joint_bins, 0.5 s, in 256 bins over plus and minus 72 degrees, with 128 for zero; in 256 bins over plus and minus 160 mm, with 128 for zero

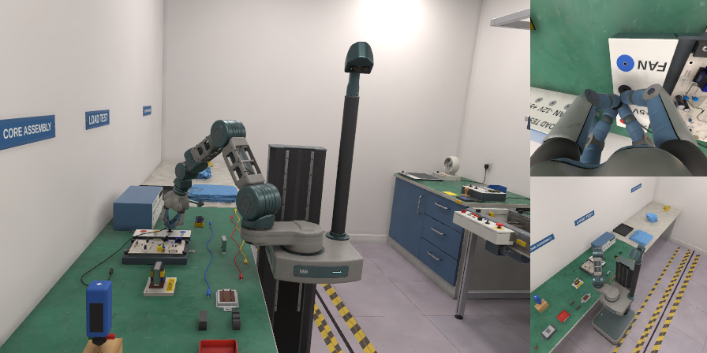R joints 83 57 31 102 -2 24 -95, -294 -492 81, -27 -27 -92, 72 -70 0, 0, tips 0 -9 156, 18 0 155, 0 8 156, -11 0 157. Torso joints 576. Base. Camera 1329 -304 607, -97 12 -18, 11 99 6

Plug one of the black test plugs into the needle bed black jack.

128 129 124 128 128 132 128 0 128 128 128 128 128 128 128 128 128 128 128 128 128 128 128 128
